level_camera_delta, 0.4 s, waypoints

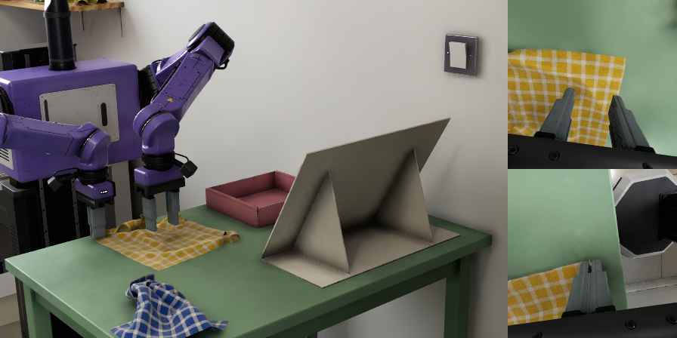R -376 666 1774, 0 100 0, -61 0 80, 2. L -212 601 1652, 0 100 0, -77 0 -64, 44. Base. Camera 685, -1 28 96, 100 3 0

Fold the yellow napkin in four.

R500500500500500500498 L495519463499505500500 B500500500
